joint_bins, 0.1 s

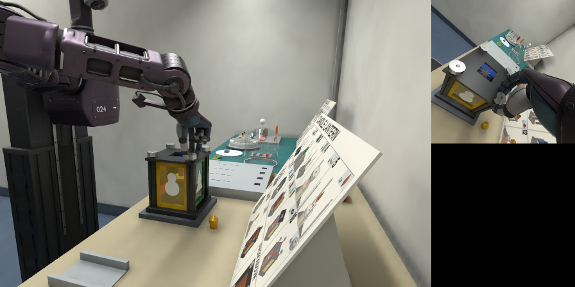R joints 103 57 -111 102 128 -53 -59, 460 -150 136, 2 5 -100, 4 100 5, 27, tips 13 19 104, 20 60 106, 5 59 105, -8 34 51, -19 34 44. Torso joints 640. Base. Camera 691 -719 287, -28 94 -20, 96 29 2

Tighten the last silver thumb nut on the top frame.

126 117 129 113 135 104 93 86 128 128 128 128 128 128 128 128 128 128 128 129 128 128 128 128 128 128 128
